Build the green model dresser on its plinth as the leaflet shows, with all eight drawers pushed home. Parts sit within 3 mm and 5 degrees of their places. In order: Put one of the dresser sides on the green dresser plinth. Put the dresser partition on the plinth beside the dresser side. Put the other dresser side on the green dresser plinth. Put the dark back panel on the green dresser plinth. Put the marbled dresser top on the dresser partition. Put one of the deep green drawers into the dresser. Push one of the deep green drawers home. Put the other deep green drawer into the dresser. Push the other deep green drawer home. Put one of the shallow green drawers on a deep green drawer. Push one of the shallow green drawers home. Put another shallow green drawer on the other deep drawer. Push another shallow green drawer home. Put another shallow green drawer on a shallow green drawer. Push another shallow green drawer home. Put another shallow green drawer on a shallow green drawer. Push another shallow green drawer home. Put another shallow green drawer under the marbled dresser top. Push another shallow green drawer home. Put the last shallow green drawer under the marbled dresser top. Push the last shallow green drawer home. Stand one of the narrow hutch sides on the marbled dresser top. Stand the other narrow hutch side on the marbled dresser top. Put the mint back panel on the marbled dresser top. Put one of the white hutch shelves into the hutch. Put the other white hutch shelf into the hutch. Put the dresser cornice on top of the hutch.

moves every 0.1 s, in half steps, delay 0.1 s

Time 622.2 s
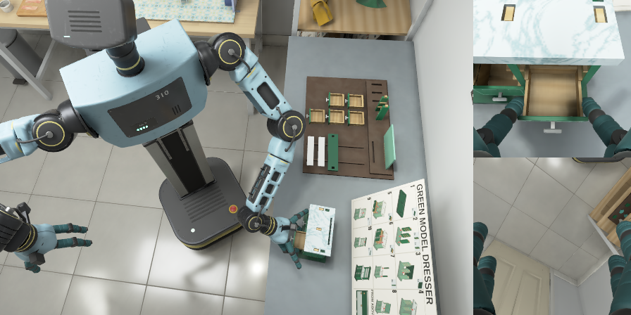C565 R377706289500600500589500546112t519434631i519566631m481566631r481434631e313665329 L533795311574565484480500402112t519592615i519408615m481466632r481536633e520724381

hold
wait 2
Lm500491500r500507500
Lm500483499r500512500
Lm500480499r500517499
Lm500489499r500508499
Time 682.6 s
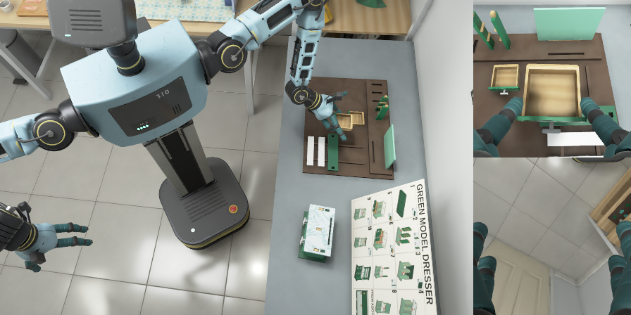C565 R377706289500600500589500546112t519434631i519566631m481566631r481434631e313665329 L572769408576564490486500401112t518592615i519408615m481465632r481535632e536665449

L432500381
L432500381498502501500
L432498381498504501500
L432498381
L432498381499504498500
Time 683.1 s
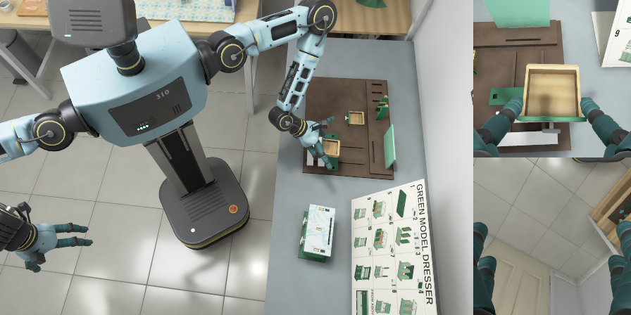C565 R377706289500600500589500546112t519434631i519566631m481566631r481434631e313665329 L558769382575565488484501401112t518592615i519408615m481465632r481535632e541681441

L432500381
L432500381e504594407
L432498381500504500500
L431498380
L431498383
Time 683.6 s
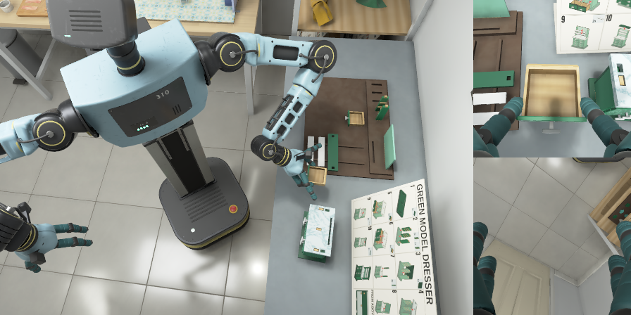C565 R377706289500600500589500546112t519434631i519566631m481566631r481434631e313665329 L544769357575564487482501402112t518592615i519408615m481465632r481535632e543701424

L431500383497504500500
L431500383
L432504384
L435520387498504501500
L439540392
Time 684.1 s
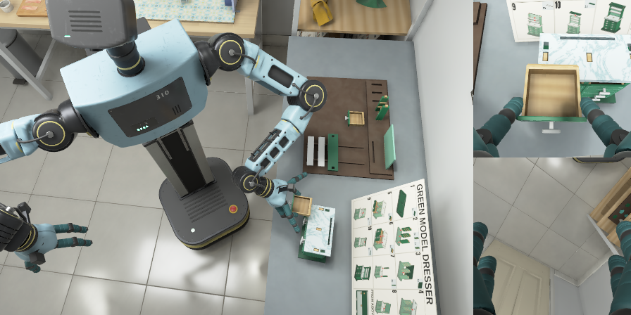C565 R377706289500600500589500546112t519434631i519566631m481566631r481434631e313665329 L529770331575564485480501402112t518592615i519408615m481465632r481535632e536716400

L449564404
L462574419
L491564444
L518544469
L528522489
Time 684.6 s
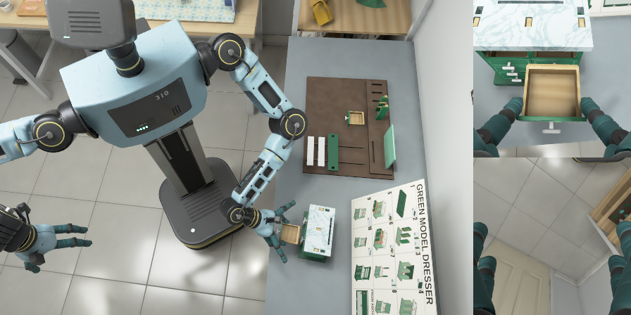C565 R376706288500600500589500546112t519434631i519566631m481566631r481434631e313665329 L521782313575564485480501402112t518592615i519408615m481465632r481535632e522723382

hold
hold
L503500503
hold
hold
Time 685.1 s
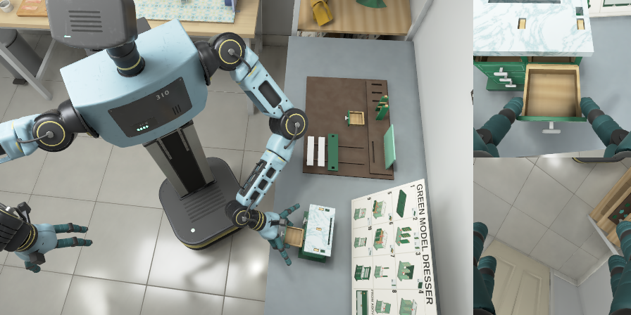C565 R377706289500600500589500546112t519434631i519566631m481566631r481434631e313665329 L524784312575565484479500402112t518592615i519408615m481465632r481535632e522723382

hold
hold
L504500505
hold
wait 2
L510498502500498500500
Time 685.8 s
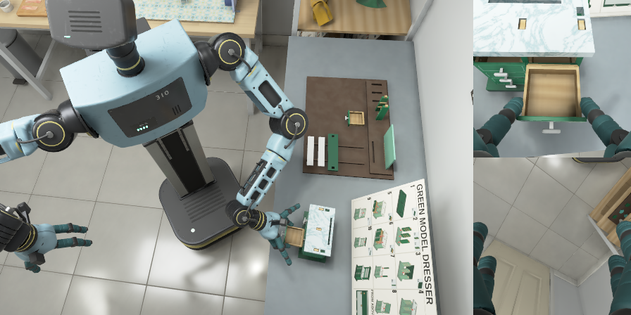C565 R377706289500600500589500546112t519434631i519566631m481566631r481434631e313665329 L525784312575565484479500402112t518592615i519408615m481465632r481535632e522723382

L518496500
L524496498500496500500
L527498498
L529500496
L534500497
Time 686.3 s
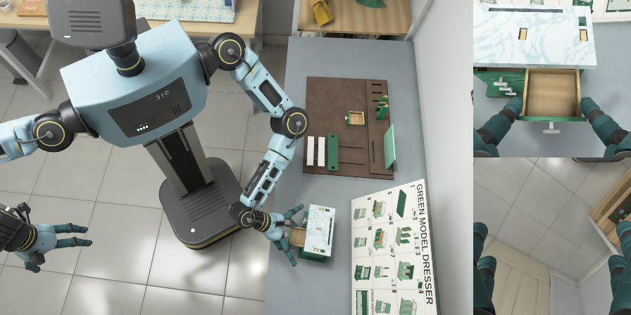C565 R377706289500600500589500546112t519434631i519566631m481566631r481434631e313665329 L529784311575565485481500402112t518592615i519408615m481465632r481535632e523723382

L536500496
L536498496
L527498498
hold
hold
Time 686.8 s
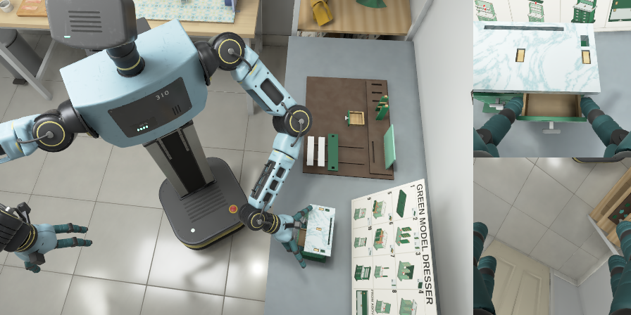C565 R377706289500600500589500546112t519434631i519566631m481566631r481434631e313665329 L535784310575565486481500402112t518592615i519408615m481465632r481535632e525721383

hold
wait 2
Lm500492500r500508500
Lm500485499r500515499
Lm500480498r500520498
Lm500491499r500510499
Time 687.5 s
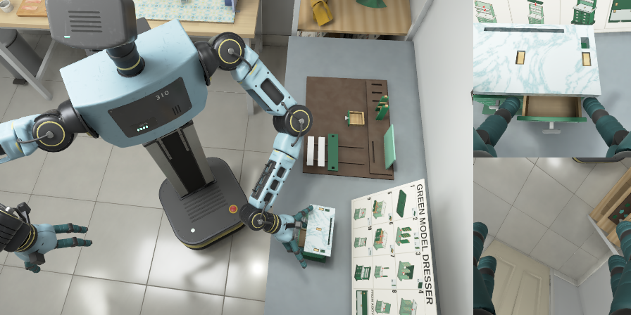C565 R377706289500600500589500546112t519434631i519566631m481566631r481434631e313665329 L535784310575565485481500402112t518592615i519408615m481456632r481543632e525721383

Lm500502499r500498499
Lm500507500r500493500
Lm500507500r500493500
hold
hold
